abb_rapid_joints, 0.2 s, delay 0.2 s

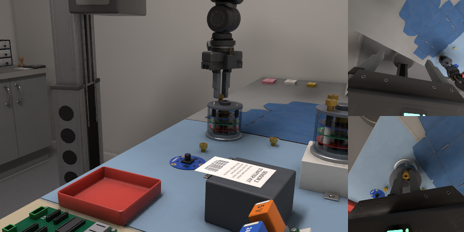R joints 95 38 -127 106 -56 -5 -154, 476 -302 937, 0 0 -100, 77 64 0, 17. L joints 122 -4 -128 57 -75 48 147, 626 91 1248, 0 0 -100, 0 -100 0, 110. Torso joints 861. Base. Camera 515 -1281 1130, -17 95 -26, 98 18 1
T_ROB_R: MoveAbsJ [95.1,37.7,-127.4,106.2,-55.8,-5.2,-154.4], vmax, fine, tool0;
T_ROB_R: g_MoveTo 17.4;
T_ROB_L: MoveAbsJ [121.7,-4.0,-128.0,57.1,-74.6,47.9,146.7], vmax, fine, tool0;
T_ROB_L: g_MoveTo 110.0;
Set_torso [861.0];
Set_base [0.0,0.0,0.0];

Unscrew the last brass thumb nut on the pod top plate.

T_ROB_R: MoveAbsJ [93.2,39.0,-123.1,106.1,-59.3,-5.8,-124.1], vmax, fine, tool0;
T_ROB_R: g_MoveTo 32.4;
